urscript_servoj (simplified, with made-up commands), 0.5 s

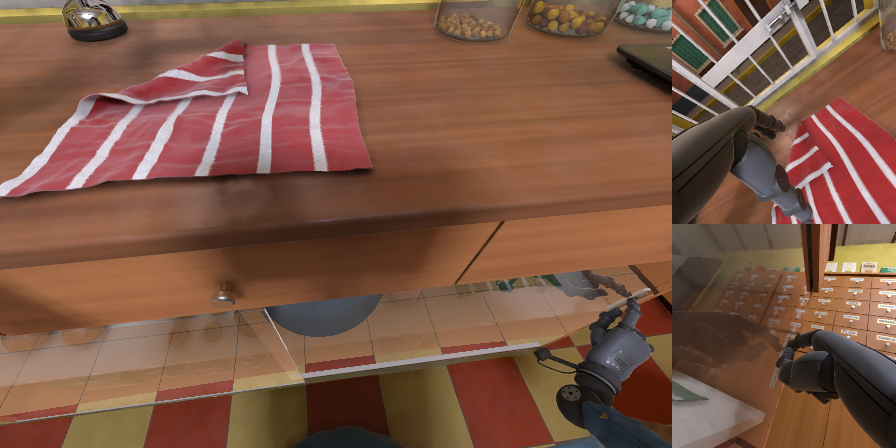R joints -11 40 -10 76 -79 -77 160, 357 -658 465, 58 -68 -45, 7 -51 86, 0, tips 35 77 94, 29 108 121, 6 40 65, -13 38 59. L joints 136 16 -59 86 75 -116 64, 585 65 1066, 0 0 -100, -100 0 0, 96, tips 17 13 122, 29 -106 123, 6 -107 125, -18 -107 121. Torso joints 90. Camera 263 -14 1077, 61 -11 -78, -18 -98 0
right: servoj([-0.1879, 0.6973, -0.1760, 1.3200, -1.3767, -1.3375, 2.7972])
right: rq_move(255)
right: set_thumb([0.035, 0.077, 0.094])
right: set_index([0.029, 0.108, 0.121])
right: set_middle([0.006, 0.040, 0.065])
right: set_ring([-0.013, 0.038, 0.059])
left: servoj([2.3807, 0.2735, -1.0371, 1.5032, 1.3120, -2.0227, 1.1171])
left: rq_move(0)
left: set_thumb([0.017, 0.013, 0.122])
left: set_index([0.029, -0.106, 0.123])
left: set_middle([0.006, -0.107, 0.125])
left: set_ring([-0.018, -0.107, 0.121])
set_torso([0.090])

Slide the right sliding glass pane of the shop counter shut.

right: servoj([-0.1832, 0.7081, -0.1689, 1.3070, -1.3655, -1.3150, 2.8047])
right: set_thumb([0.035, 0.077, 0.095])
right: set_index([0.030, 0.117, 0.118])
right: set_middle([0.006, 0.039, 0.066])
left: servoj([2.3804, 0.2726, -1.0379, 1.5019, 1.3113, -2.0222, 1.1167])
